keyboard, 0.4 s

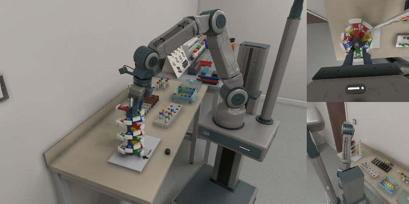R -58 443 788, -16 98 7, 37 0 93, 28. Base. Camera 1491, 1 46 89, 100 -2 0

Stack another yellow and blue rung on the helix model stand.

> d2 r12
